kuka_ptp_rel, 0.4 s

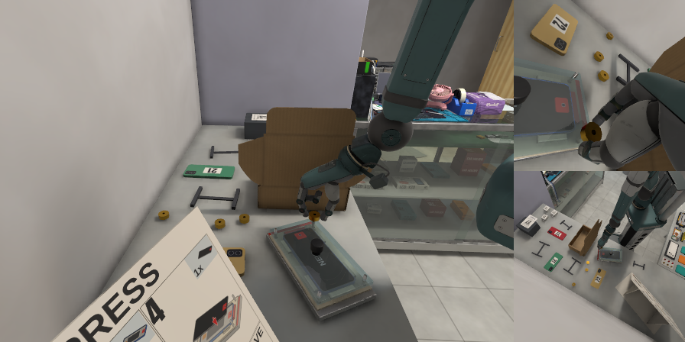R joints -33 33 139 -29 0, 398 239 57, 0 0 -100, 84 54 0, 14, tips 15 27 125, 15 67 125, 7 45 69. Torso joints 722. Base. Camera 78 664 452, 68 -55 -49, -62 -78 1

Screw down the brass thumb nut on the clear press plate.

GRIP(9.7)
SET_thumb({thumb_x -16.8, thumb_y 6.7, thumb_z 0.1})
SET_index({index_x 16.2, index_y -6.5, index_z 0.0})
